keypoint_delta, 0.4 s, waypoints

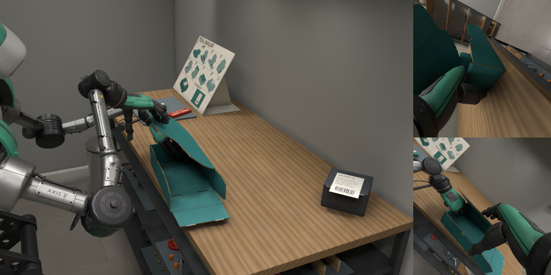R -171 475 1099, 20 97 16, 74 -25 62, 94, tips 15 -8 124, 21 100 126, 4 102 125, -13 102 121, -28 102 104. L -103 653 1259, 51 86 4, -31 14 94, 6, tips 15 -44 123, 22 -64 125, 4 -65 124, -12 -66 121, -27 -68 109. Base. Camera 1452, 0 42 91, 100 -1 0

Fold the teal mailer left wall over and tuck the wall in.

R501501501496501496503500501t500500500i500507497m500501500r500500500l500501500 L485515520538477452533468466t501490496i499504499m500502499r500503499l500502500 B500500500
